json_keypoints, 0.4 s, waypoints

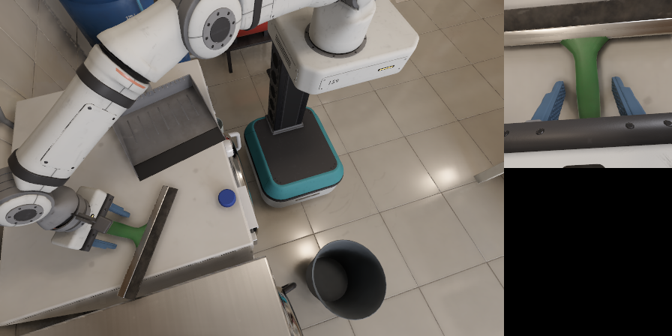R 380 -655 868, 7 13 -99, 87 -50 0, 61. Camera 577 -385 1436, -40 10 -91, 29 96 -2
{"arm": {"points": [371.9, -669.8, 986.9, 345.1, -634.6, 868.2, 415.1, -675.0, 868.0]}}

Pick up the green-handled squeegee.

{"arm": {"points": [371.8, -669.8, 977.2, 345.2, -634.7, 858.5, 415.2, -675.1, 858.4]}}
